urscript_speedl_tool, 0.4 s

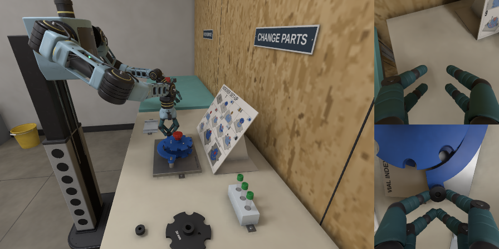R -100 461 871, 0 100 -1, -98 0 -21, 18, tips 17 -15 130, 19 19 131, -19 4 129, -19 -5 129. L -71 418 1229, 62 76 -18, -27 0 -96, 31, tips 19 24 131, 19 -23 131, -19 -24 131, -19 23 131. Base. Camera 1378, -1 44 90, 100 1 0

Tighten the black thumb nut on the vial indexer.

speedl(in_tool([0.000, -0.011, 0.000, 0.00, -0.01, 0.53]), a=5) # right
rq_move(248) # right
set_thumb([0.000, 0.000, 0.000]) # right
set_index([0.000, 0.000, 0.000]) # right
set_middle([0.000, 0.000, 0.000]) # right
set_ring([0.000, 0.000, 0.000]) # right
speedl(in_tool([0.000, 0.000, 0.000, 0.00, 0.00, 0.00]), a=5) # left
rq_move(185) # left
set_thumb([0.000, 0.000, 0.000]) # left
set_index([0.000, 0.000, 0.000]) # left
set_middle([0.000, 0.000, 0.000]) # left
set_ring([0.000, 0.000, 0.000]) # left
set_base([0.000, 0.000, 0.000])
